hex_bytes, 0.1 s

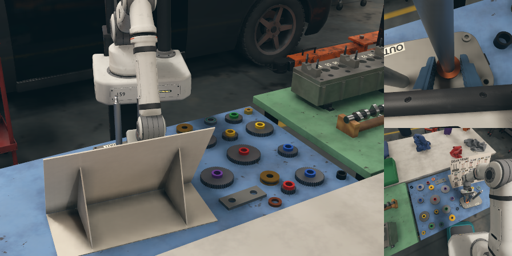R -144 856 1446, -20 67 72, 96 0 26, 36. Base. Camera 902, 1 48 88, 100 -2 0

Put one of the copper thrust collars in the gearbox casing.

80080080080080080091A800800800
